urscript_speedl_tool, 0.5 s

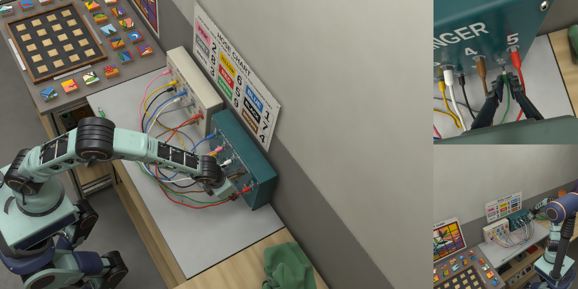R 144 1471 790, 37 91 21, 51 0 -86, 14. Base. Camera 1543, 5 83 56, 100 -6 0

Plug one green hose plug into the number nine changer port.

speedl(in_tool([0.011, 0.001, 0.005, 0.03, 0.00, -0.02]), a=5)
rq_move(255)
set_base([0.000, 0.000, 0.000])
